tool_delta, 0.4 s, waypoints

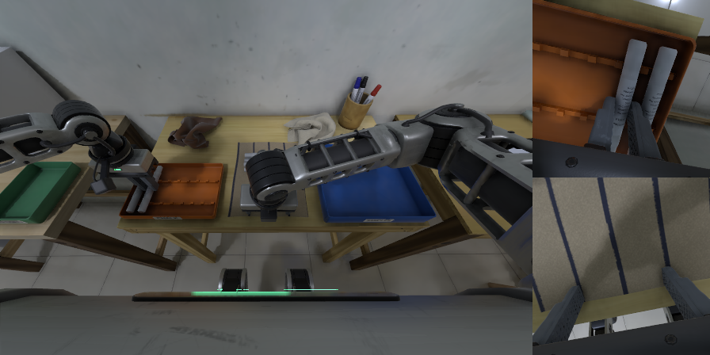R 5 423 185, 0 99 17, 100 0 -1, 90. L -316 411 249, 0 100 0, -100 0 1, 16. Base. Head 0 56. Camera 440, 0 83 56, 100 0 0

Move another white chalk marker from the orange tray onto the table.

R500500500500500500500 L500500488500500500496 B500500500 E499499
